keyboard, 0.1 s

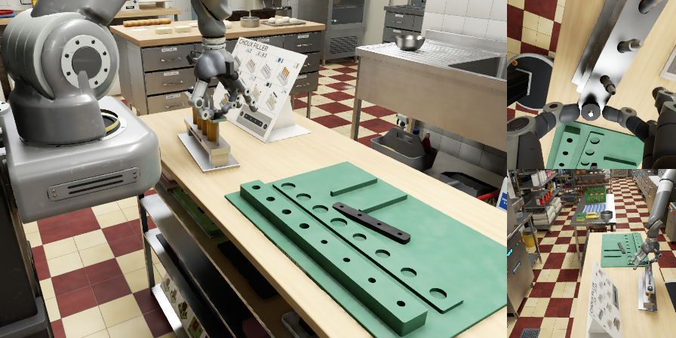R -95 377 1114, 2 100 2, 70 -3 71, 32, tips 0 -29 157, 30 104 172, 0 26 159, -30 107 170. Base. Camera 1375, 0 44 90, 100 0 0

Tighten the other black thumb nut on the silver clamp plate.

> index 0 1 -1 ring 0 3 -3
